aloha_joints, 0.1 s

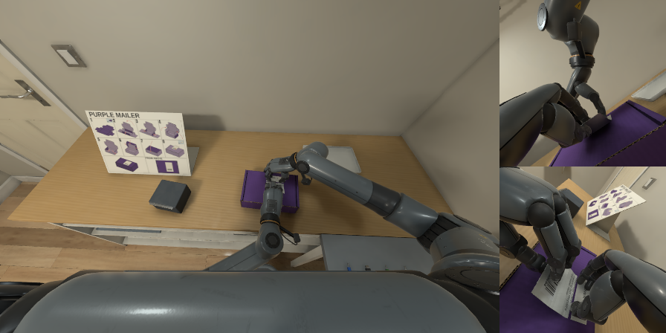R joints 23 51 -47 110 66 -52 -26, 492 -111 87, 0 0 -100, 33 94 1, 30, tips 17 23 123, 26 70 125, 6 70 124, -15 70 121. L joints -5 9 -63 87 -90 -54 101, 424 -100 109, 70 -9 -71, -70 7 -71, 0, tips 17 -40 123, 24 -54 124, 6 -55 124, -13 -50 120. Torso joints 766. Base. Head 0 55. Camera 121 0 710, 58 0 -82, 0 -100 0
[-0.091, 0.150, -1.092, 1.514, -1.574, -0.938, 1.771, 0.00, 0.017, -0.040, 0.123, 0.024, -0.054, 0.124, 0.006, -0.055, 0.124, -0.013, -0.050, 0.120, 0.405, 0.889, -0.816, 1.917, 1.160, -0.899, -0.454, 0.31, 0.017, 0.023, 0.123, 0.026, 0.070, 0.125, 0.006, 0.070, 0.124, -0.015, 0.070, 0.121, 0.766, 0.000, 0.000, 0.000, 0.002, 0.959]

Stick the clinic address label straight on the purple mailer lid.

[-0.091, 0.148, -1.090, 1.514, -1.571, -0.937, 1.768, 0.02, 0.017, -0.037, 0.123, 0.024, -0.057, 0.124, 0.006, -0.057, 0.124, -0.013, -0.052, 0.120, 0.402, 0.886, -0.820, 1.906, 1.164, -0.894, -0.463, 0.31, 0.016, 0.024, 0.123, 0.025, 0.070, 0.125, 0.006, 0.070, 0.124, -0.015, 0.070, 0.121, 0.766, 0.000, 0.000, 0.000, 0.001, 0.959]
